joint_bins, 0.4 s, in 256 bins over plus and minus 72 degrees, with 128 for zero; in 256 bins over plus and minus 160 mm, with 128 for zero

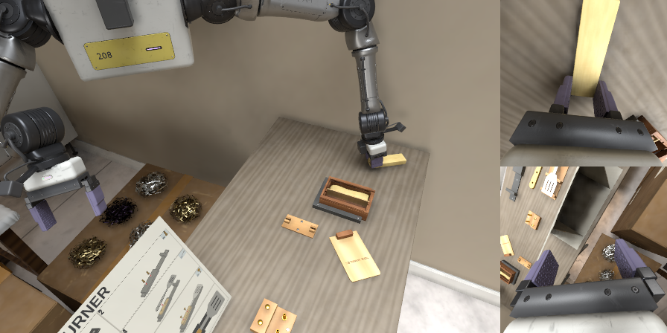R joints 40 31 -47 128 35 -103 62, 470 -126 336, 48 12 -87, 3 -99 -12, 94. L joints -15 81 -48 79 62 -26 -76, 182 699 30, 2 24 -97, 100 -7 0, 37. Torso joints 514. Base. Camera 912 177 811, -71 8 -69, 18 98 -7

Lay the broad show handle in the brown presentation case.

128 128 128 128 128 128 128 255 126 145 129 146 138 121 152 0 128 128 128 128
